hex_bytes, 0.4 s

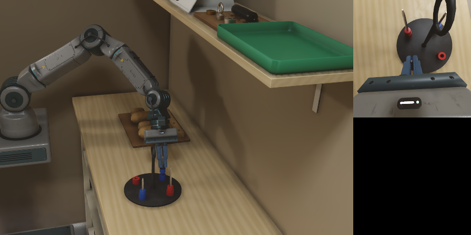R -19 807 1332, 11 87 -48, -98 0 -22, 5. Camera 875, 2 43 90, 100 -4 0

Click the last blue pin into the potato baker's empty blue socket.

77B7FD8EE800800800FFC
